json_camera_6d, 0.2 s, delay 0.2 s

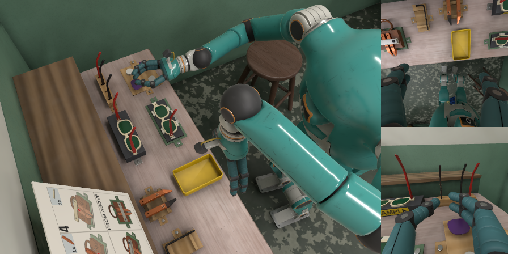R -181 -168 1099, -94 32 -12, -34 -81 48, 16, tips 0 -17 145, 12 16 146, -12 16 147. L 86 81 759, 0 52 86, -31 -82 49, 126, tips 0 75 145, 12 -74 147, -12 -74 147. Base. Camera 934, 0 -52 -86
{"right": {"position": [-0.181, -0.168, 1.099], "rotation": [-0.054, -0.490, -0.870, -0.338, -0.811, 0.478], "gripper": 0.016, "thumb": [0.000, -0.017, 0.145], "index": [0.012, 0.016, 0.146], "middle": [-0.012, 0.016, 0.147]}, "left": {"position": [0.086, 0.081, 0.759], "rotation": [-0.952, 0.260, -0.162, -0.306, -0.817, 0.489], "gripper": 0.126, "thumb": [0.000, 0.075, 0.145], "index": [0.012, -0.074, 0.147], "middle": [-0.012, -0.074, 0.147]}, "base": [0.000, 0.000, 0.000]}

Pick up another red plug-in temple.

{"right": {"position": [-0.252, -0.219, 1.134], "rotation": [-0.034, -0.497, -0.867, -0.340, -0.810, 0.477], "gripper": 0.016, "thumb": [0.000, -0.017, 0.146], "index": [0.012, 0.016, 0.146], "middle": [-0.012, 0.016, 0.147]}, "left": {"position": [0.086, 0.081, 0.759], "rotation": [-0.952, 0.260, -0.162, -0.306, -0.816, 0.490], "gripper": 0.126, "thumb": [0.000, 0.075, 0.145], "index": [0.012, -0.074, 0.147], "middle": [-0.012, -0.074, 0.147]}, "base": [0.000, 0.000, 0.000]}
